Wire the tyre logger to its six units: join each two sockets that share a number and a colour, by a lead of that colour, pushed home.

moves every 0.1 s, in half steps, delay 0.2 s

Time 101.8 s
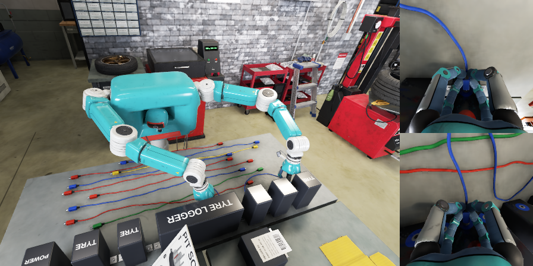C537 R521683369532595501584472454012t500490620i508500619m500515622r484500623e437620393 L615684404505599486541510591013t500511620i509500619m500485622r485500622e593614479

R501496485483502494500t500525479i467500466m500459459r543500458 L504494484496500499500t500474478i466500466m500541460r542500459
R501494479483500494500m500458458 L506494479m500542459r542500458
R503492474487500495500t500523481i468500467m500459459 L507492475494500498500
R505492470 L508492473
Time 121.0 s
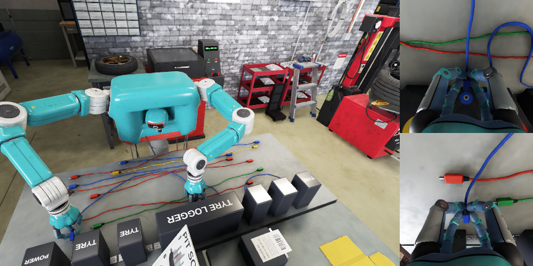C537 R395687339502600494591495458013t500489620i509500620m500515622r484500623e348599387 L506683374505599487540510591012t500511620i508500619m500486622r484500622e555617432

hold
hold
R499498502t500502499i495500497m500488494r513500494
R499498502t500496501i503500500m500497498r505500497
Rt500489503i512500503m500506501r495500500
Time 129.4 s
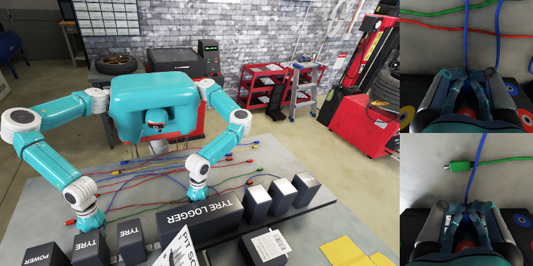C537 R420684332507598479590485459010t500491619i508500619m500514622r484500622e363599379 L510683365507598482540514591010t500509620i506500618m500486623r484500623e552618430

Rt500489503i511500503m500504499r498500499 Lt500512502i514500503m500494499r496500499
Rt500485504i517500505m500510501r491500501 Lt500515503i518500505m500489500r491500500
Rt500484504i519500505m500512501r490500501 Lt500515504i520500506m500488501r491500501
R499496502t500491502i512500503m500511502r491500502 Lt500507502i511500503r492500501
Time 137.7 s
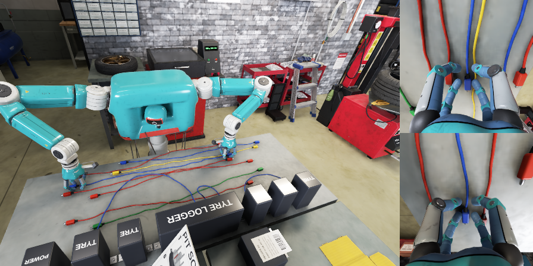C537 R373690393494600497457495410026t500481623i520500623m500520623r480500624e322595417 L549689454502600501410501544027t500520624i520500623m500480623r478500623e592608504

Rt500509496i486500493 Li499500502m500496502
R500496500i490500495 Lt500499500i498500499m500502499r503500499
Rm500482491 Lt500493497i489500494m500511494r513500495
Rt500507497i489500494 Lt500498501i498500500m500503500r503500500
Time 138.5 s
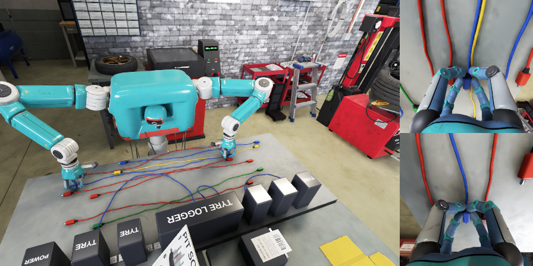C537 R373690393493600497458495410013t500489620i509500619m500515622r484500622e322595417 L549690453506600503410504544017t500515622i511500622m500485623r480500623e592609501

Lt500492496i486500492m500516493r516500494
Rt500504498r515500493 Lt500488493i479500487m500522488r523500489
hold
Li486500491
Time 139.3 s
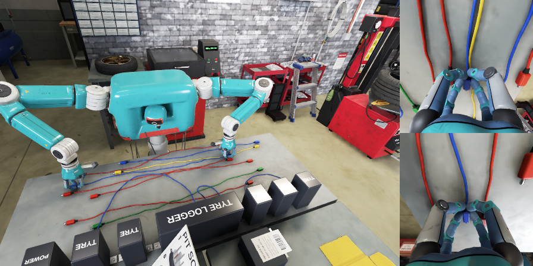C537 R373690393493600497458495410013t500489620i509500619m500515622r484500622e322595417 L549690453506600503410505544011t500512621i505500620m500487622r482500622e592609501

L502502494t500513503i521500504m500488501r493500501
Lt500513503i514500503m500488502r492500502
Lt500513503i506500501m500494501r493500502
L499502502t500513504m500498501r493500502
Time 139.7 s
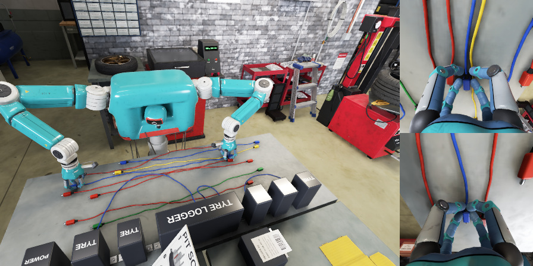C537 R373690393493600497458495410013t500489620i509500619m500515622r484500622e322595417 L550690451506600503410505544024t500517621i519500622m500480622r480500622e592609500

Lt500513504m500501500
Lt500512504r493500502
Lt500499503i493500500m500508500r505500501
L497500501500502500500t500492502i488500500m500513500r511500501
Lt500491502
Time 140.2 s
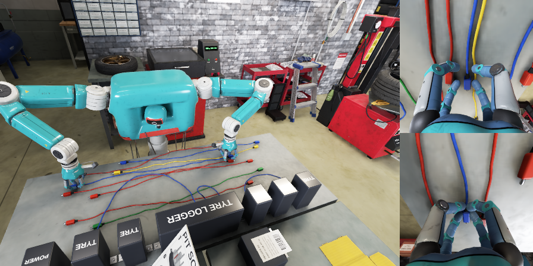C537 R373690393493600497458495410013t500489620i509500619m500515622r484500622e322595417 L550690451506600502410505544034t500522621i525500623m500475623r476500623e592609500

L502502501t500495498i492500497m500509496r510500496
Lt500489495i484500492m500517491r518500491
L502502501t500485491i479500487m500524485r525500485
Lt500486493i483500490m500523487
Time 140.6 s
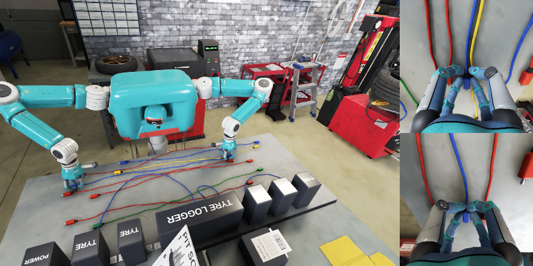C537 R373690393494600497458495410013t500489620i509500619m500515622r484500622e322595417 L550689451506600503411504544018t500515623i514500623m500484624r482500625e592609500

L500498500498502499500t500490495i486500492m500522488r524500487
Lt500494497i489500494m500519490r521500489
L499498502500500500500t500497499i491500495m500518491r519500491
Lt500498499i493500496m500515492r517500492
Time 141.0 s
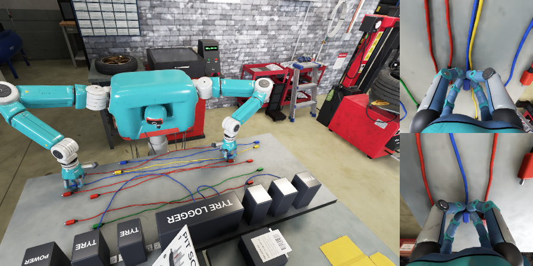C537 R373690393493600497458495410013t500489620i509500619m500515622r484500622e322595417 L550690451507600502411505545008t500507619i507500620m500486623r484500623e592609500

L499500502t500505501i502500499m500506496r508500495
Lt500514503i513500502m500495499r497500498
Lt500517504i517500503m500490500r492500499
Lt500514503m500490500r491500500
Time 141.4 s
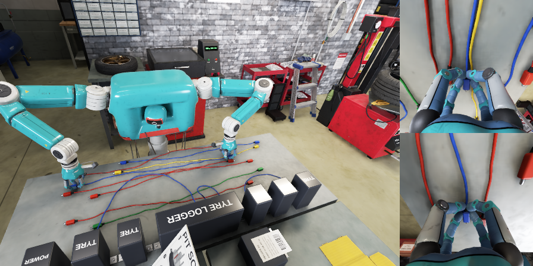C537 R373690393493600497458495410013t500489620i509500619m500515622r484500622e322595417 L550690451507600502411505545010t500509619i508500619m500485623r483500623e592609500

L500498500t500510502i509500502m500492501
Lt500509502m500497501r497500501
Lt500508502
Lr501500500
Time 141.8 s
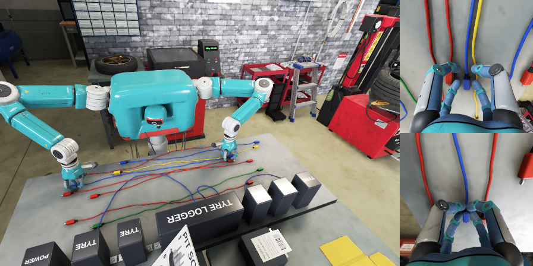C537 R373690393493600497458495410013t500489620i509500619m500515622r484500622e322595417 L550690451507600502411505545033t500522622i523500623m500475623r475500623e592609500

L499502502t500506502
Lt500506502
hold
Lt500506503
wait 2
L497500501t500496501i493500500m500509499r507500500
L498500499t500489500i488500500m500512499r512500500
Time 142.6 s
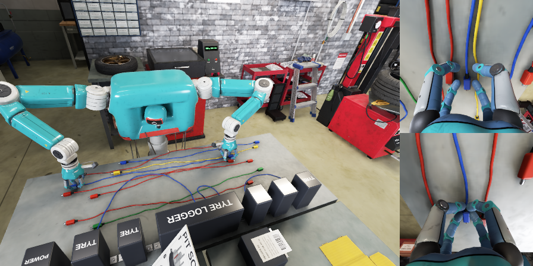C537 R373690393493600497458495410013t500489620i509500619m500515622r484500622e322595417 L550689451506600502411505545036t500524623i524500623m500475624r475500623e592609500

L498498499t500494500i495500500m500505499r505500500
Lt500494498i493500497m500508497r507500497
Lt500490495i486500492m500516492r515500492
Lt500485492i479500488m500523488r522500488
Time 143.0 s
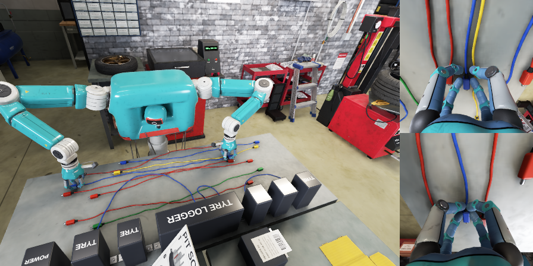C537 R373690393493600497458495410013t500489620i509500619m500515622r484500622e322595417 L550689450506600502411505545021t500517623i517500623m500482623r482500624e592609500

Lt500488494i484500491m500521489
Li490500495
Lt500495498
L501482498
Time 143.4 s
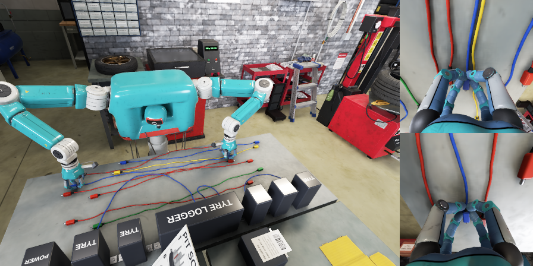C537 R373690393493600497458495410013t500489620i509500619m500515622r484500622e322595417 L550689450506600502411505545008t500507618i504500617m500486622r484500622e592609500

L498460493t500495497
L493458466500502500500
L486472427500506500500
L483488402500506500500
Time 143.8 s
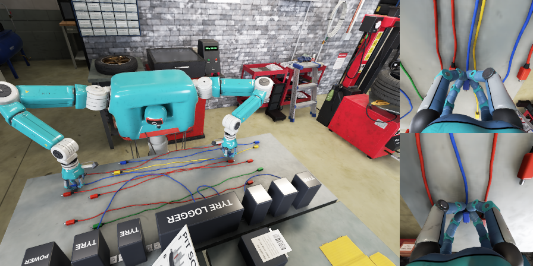C537 R373690393493600497458495410013t500489620i509500619m500515622r484500622e322595417 L550684449507600502411505545008t500507619i504500617m500486622r484500622e592608500

L482500398500506500500
L487512420498506499500
L492524457
L497526484e492510480
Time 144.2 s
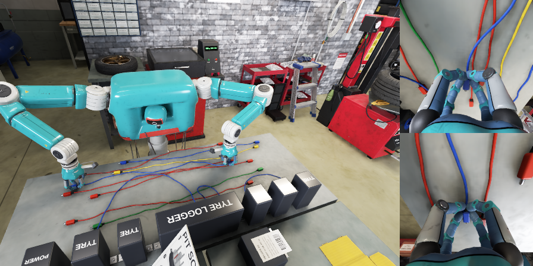C537 R373690393493600497458495410013t500489620i509500619m500515622r484500622e322595417 L546683429506600502413505549008t500508619i504500617m500486622r483500622e588611485

Re506494496 L499520497500500500500e496506492
L497510501
hold
hold
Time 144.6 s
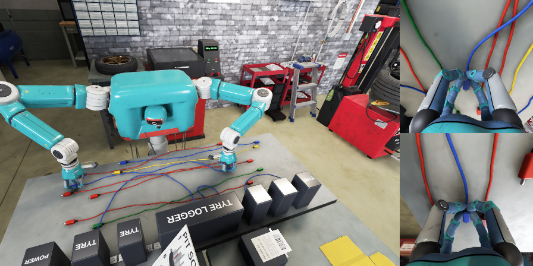C537 R373690393493600497458495410013t500489620i509500619m500515622r484500622e322595417 L546688425507600502413505550008t500508619i504500617m500486622r483500622e586614479

hold
Li494500496m500519489r520500489
Lt500501499i500500499m500511493r513500493
Lt500511503i512500504m500498499r501500499
Lt500516504i520500506m500490501r493500501
Lt500514504i519500506m500489501r492500501
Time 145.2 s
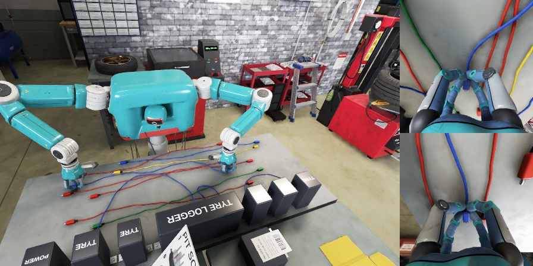C537 R373690393493600497458495410013t500489620i509500619m500515622r484500622e322594417 L546688425507600502413505550009t500508619i504500617m500486622r483500622e586614479

Li512500503m500490501r492500500
Lm500496501r496500500
Lm500499500
hold
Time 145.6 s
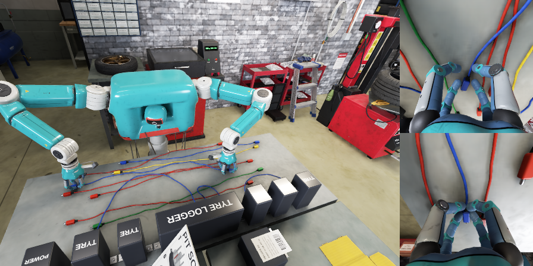C537 R373690393493600497458495410013t500489620i509500619m500515622r484500622e322594417 L546688425507600502413505550034t500524623i523500623m500476623r476500623e586614479

hold
L500500500
L500502500
L499504502
L501506503
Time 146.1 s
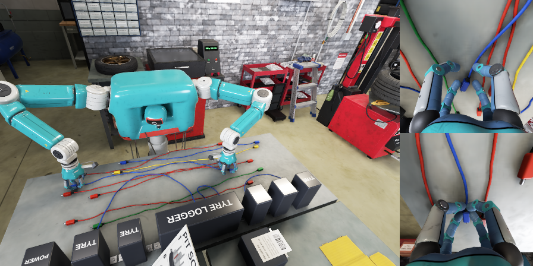C537 R373690393493600497458495410013t500489620i509500619m500515622r484500622e322594417 L546689425507600502413505550036t500525623i525500623m500475623r475500623e586614479

L501504503
L501504503
hold
Lt500501500
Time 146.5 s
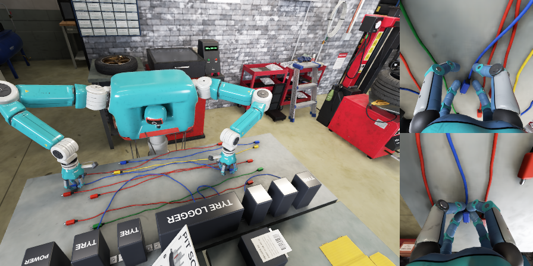C537 R373690393494600497458495410013t500489620i509500619m500515622r484500622e322594417 L546689425506600502413505550036t500524623i525500623m500475623r475500623e586615479

hold
Lt500502501
L503502503501504498500
L503502503501508498500
L505502504500512500500t500502501
L505500504500514500500
L505498504499516497500t500502501
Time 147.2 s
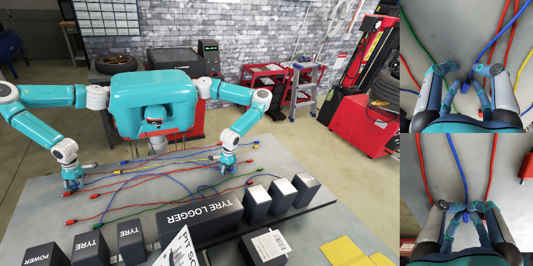C537 R373690393494600497458495410013t500489620i509500619m500515622r484500622e322594417 L546690425506600502415505553036t500524623i525500623m500475623r475500623e586615479

L505498504499518497500
L504498506500516500500
L502498505500516500500
L503498503500516500500
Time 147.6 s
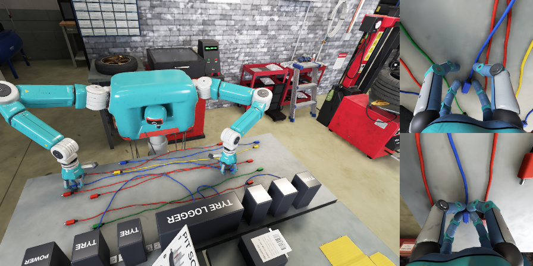C537 R373690393494600497458495410013t500489620i509500619m500515622r484500622e322594417 L547689426507600500422505563037t500525623i525500623m500475623r475500623e587614480

L503498503500516500500
L503496503500516500500
L503496503500514500500
L503496503500512500500t500500499
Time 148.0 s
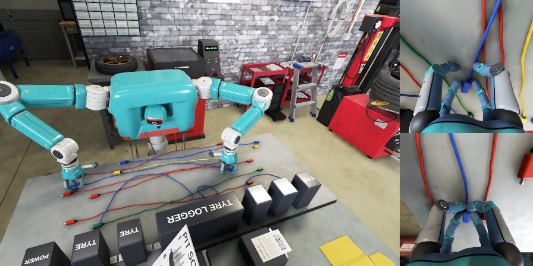C537 R373690393494600497458495410013t500489620i509500619m500515622r484500622e322594417 L548689426507600500430505571037t500526624i525500623m500475623r475500623e587614481

L501498503500508500500
Lt500499500
Lt500499500
hold
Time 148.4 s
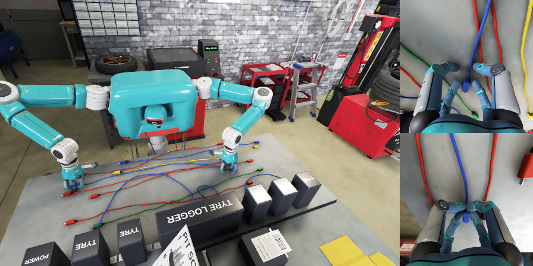C537 R373690393493600497458495410013t500489620i509500619m500515622r484500622e322594417 L548689427507600500436505576037t500526623i525500623m500475623r475500623e587614482

hold
Lt500495500i495500500m500505500r505500500
L500496500498500499500t500488500i488500500m500512500r512500500
Lr512500500
Lt500496498i493500497m500507497r507500497
Lt500493495i487500493m500513493r513500493
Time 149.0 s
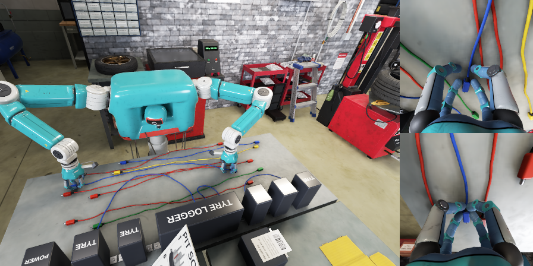C537 R373690393493600497458495410013t500489620i509500619m500515622r484500622e322594417 L548689426507600499436505576023t500518623i519500624m500481624r481500624e587614482

Lt500489493i483500489m500519488r519500488
Lt500487494i483500491m500520489r520500489
Lt500492497i490500495m500512494r512500494
Li491500495
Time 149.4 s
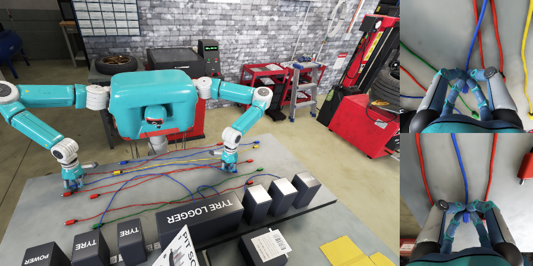C537 R373690393493600497458495410013t500489620i509500619m500515622r484500622e322594417 L548689426507600499436505576003t500508619i506500617m500492618r493500617e587614482

Lt500505504i507500505m500495505r493500505
Lt500504502i504500503m500497502r496500503
Lt500505503i507500504m500494503r493500504
Lt500502501m500497501r496500502
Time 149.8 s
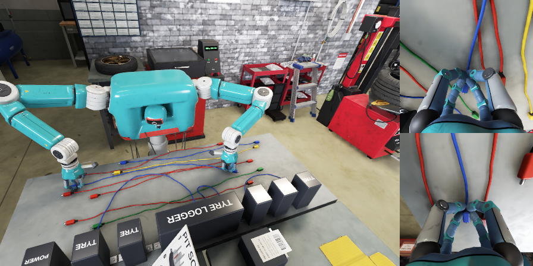C537 R373690393493600497458495410013t500489620i509500619m500515622r484500622e322594417 L548689426507600499436505576006t500510621i508500620m500491621r492500620e587614482

Lt500501501i503500502m500498502
Lr499500501
Lt500503501i503500501m500497501r497500501
L501498503500502500500t500511500i511500500m500489500r489500500
L502498501500504500500t500511500i512500500m500489500r489500500
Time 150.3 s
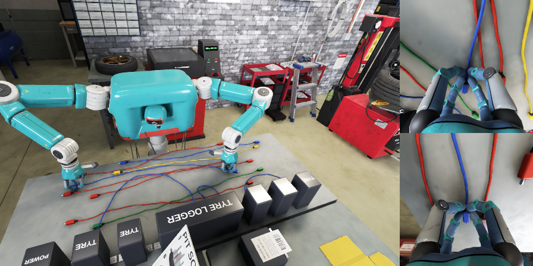C537 R373690393493600497458495410013t500489620i509500619m500515622r484500622e322594417 L548689426507600499436505576013t500513623i513500623m500487623r487500623e587614482

L508500501500510500500m500491500r491500500
L515502499501518498500
L518502498501518498500
L513500499500514500500t500501500
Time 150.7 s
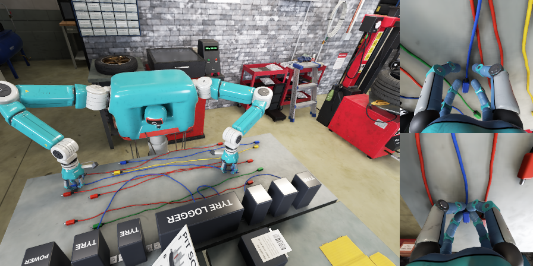C537 R373690393493600497458495410013t500489620i509500619m500515622r484500622e322594417 L549689426507600499440505580034t500524623i524500623m500477623r477500623e588614482

L508500501500510500500
hold
hold
L500500500500500500500t500499500i498500500m500502500r502500500
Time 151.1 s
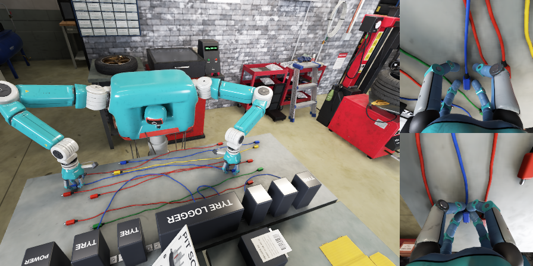C537 R373690393494600497458495410013t500489620i509500619m500515622r484500622e322594417 L552690426507600498448505585036t500524623i525500623m500475623r476500623e588613484

L502498501500502500500t500491500i490500500m500511500r510500500
Lt500489500i488500500m500512500r511500500
Lt500497499i495500498m500506498r506500498
Lt500493496i488500494m500513493r513500493
Lt500489493i483500489m500519488r519500488
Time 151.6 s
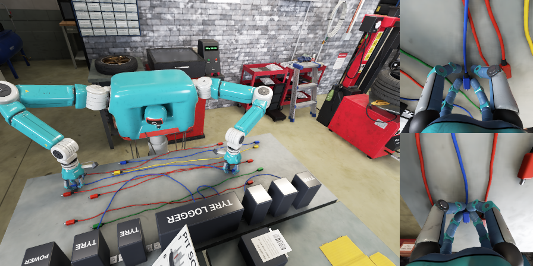C537 R373690393493600497458495410013t500489620i509500619m500515622r484500622e322594417 L552690426507600498449505586022t500518623i519500623m500482624r482500624e588613484

Li484500491m500520489r520500489
Lt500492496
R500494500500498500500 L501494498500502500500
R503482491500490500500 L503484491500506500500
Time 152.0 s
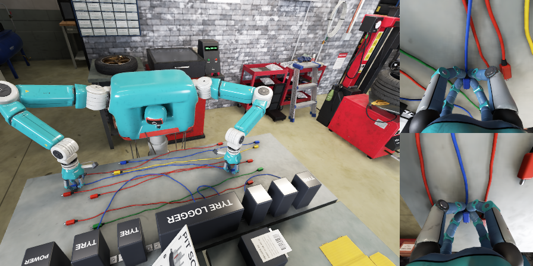C537 R373690393493600497458495410013t500489620i509500619m500515622r484500622e322594417 L552690426507600498449505586013t500512620i510500619m500485622r484500622e588613484

R512470479500482500500 L504472482500510500500
R527466474499474502500 L497466473499516497500
R542470473499468502500 L488470470499522497500
R552480474499464502500 L481476470499524497500
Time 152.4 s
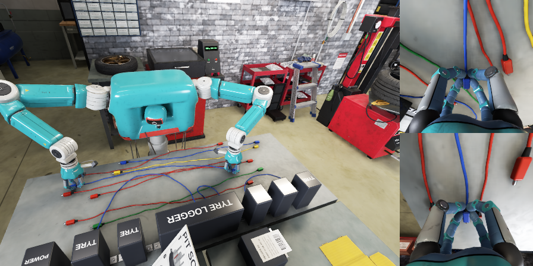C537 R374687391494600497464495407013t500489620i509500619m500515622r484500622e322594417 L553687424507600498452505588013t500512620i510500619m500485622r484500622e588612483

R560486477499462502500 L476484474500526500500
R563490480499462502500 L470488476500526500500e486496469
R563490480500462500500 L470490476499526497500e483494466
R563492480498464499500 L468490476499526497500
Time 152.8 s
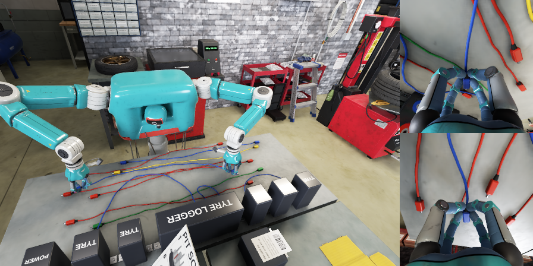C537 R385682385493600495489494401013t500489620i509500619m500515622r484500622e330592409 L549682417508600496469506595013t500512620i510500619m500485622r484500622e586611478

R563492480498464499500 L468490476498524499500
R563492480498464499500 L470490476498524499500
R563492480497462501500 L470490476498526499500
R563492480497462501500e556496469 L468490477498526499500
